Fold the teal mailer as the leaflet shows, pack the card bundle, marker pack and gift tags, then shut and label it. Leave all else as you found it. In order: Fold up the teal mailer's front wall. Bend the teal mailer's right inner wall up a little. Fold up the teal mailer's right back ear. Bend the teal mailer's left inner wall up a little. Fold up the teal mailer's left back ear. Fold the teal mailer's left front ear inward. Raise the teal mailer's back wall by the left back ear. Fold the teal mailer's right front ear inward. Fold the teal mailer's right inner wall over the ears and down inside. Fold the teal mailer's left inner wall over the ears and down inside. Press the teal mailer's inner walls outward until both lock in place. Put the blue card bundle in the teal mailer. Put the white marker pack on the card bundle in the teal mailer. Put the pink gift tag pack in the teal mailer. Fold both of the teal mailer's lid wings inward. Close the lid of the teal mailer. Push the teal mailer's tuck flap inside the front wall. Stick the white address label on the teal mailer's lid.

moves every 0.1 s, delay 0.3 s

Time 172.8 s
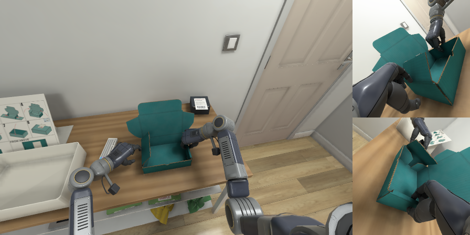C543 R516656355491598516401490505000t512540623i517557623m507545562r490543556l478541551e554633279 L457648341530585544448553433027t514485624i515429624m506457574r490460566l479461560e444639233

Rt508533483i503477488 L518502505496518504500i500478503
L519503505496518505500i500474503e465484530
L519504505496517505500i500470503
L518506505495513507500i500465503
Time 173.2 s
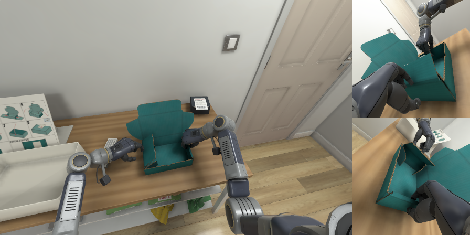C543 R517656356492598516401491505000t511539623i518555623m507545562r490543556l478541551e554632279 L460648343536589528429546447023t514484624i516437622m506457574r490460566l479461560e425635244

Rt508532484i503476487 L512510505495509509500i500478499
R499507497499499500500 L505509504496507510500i499495499
L502508503497506509500i499502500
L499505502501502499500i499507501
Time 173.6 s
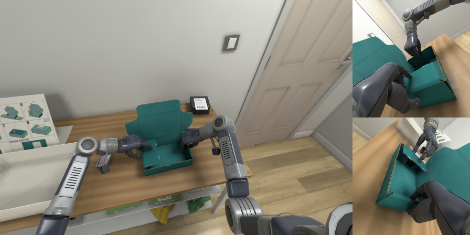C544 R515656355491598516401490505000t511540623i518556623m507545562r490543556l478541551e553633278 L465650344532594515416535458038t514484624i516407625m506457574r490460566l479461560e415628255

L497503500505499488500i499510501
L495502500508497483500i499511501
L494501500508497483500t501494500i500507501m500500499r500500499l500500499
L494502500508497483500t501492499m500500498r500500498l500499498
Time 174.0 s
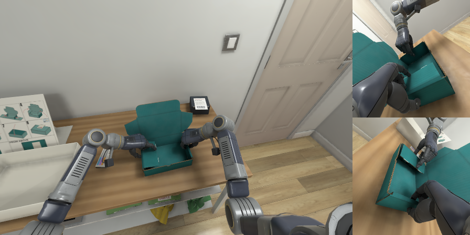C544 R515656355491598516401490504000t511540623i517556623m507545562r490543556l478541551e553633278 L465653345529595512413532463038t515485624i515407625m506457574r490460566l479461560e415628257

R499507498 L496503500507497484500i501503500r500500497
L498506500504498490500m500500498l500500498
L500510500502499496500t498496500i500505500l500500499
L501511500
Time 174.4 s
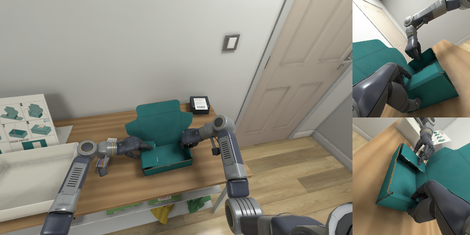C544 R515656355491598516401490504000t511539623i517556623m507545562r490543556l478541551e553632278 L463653345552582525426557465032t516482624i515413626m506457573r490460565l479461558e421632251

L502510500500500501500t500498500m500500499
L503509501498501508500
L504509501497501515500t501498500e492497503
L505510500496500518500t500496500i500506500e491496503
